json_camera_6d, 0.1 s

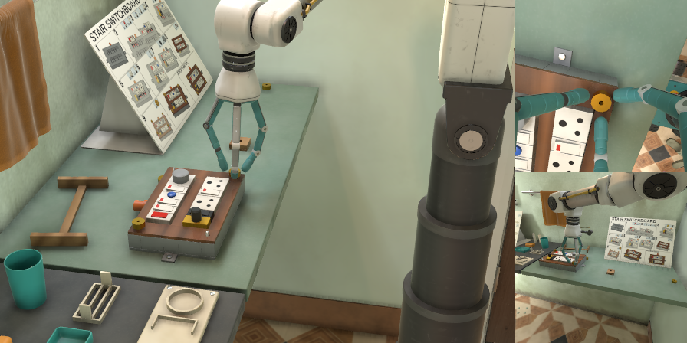R -44 -7 1471, -5 90 43, 87 24 -42, 30, tips 0 -22 200, 18 11 200, -19 11 200. Base. Camera 779, -1 -87 -49
{"arm": {"position": [-0.044, -0.007, 1.471], "rotation": [0.483, -0.353, 0.801, 0.874, 0.243, -0.420], "gripper": 0.030, "thumb": [0.000, -0.022, 0.200], "index": [0.018, 0.011, 0.200], "middle": [-0.019, 0.011, 0.200]}, "base": [0.000, 0.000, 0.000]}

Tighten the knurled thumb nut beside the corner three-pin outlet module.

{"arm": {"position": [-0.044, -0.005, 1.473], "rotation": [-0.100, -0.432, 0.896, 0.994, 0.002, 0.112], "gripper": 0.030, "thumb": [0.000, -0.021, 0.199], "index": [0.018, 0.011, 0.199], "middle": [-0.018, 0.011, 0.199]}, "base": [0.000, 0.000, 0.000]}
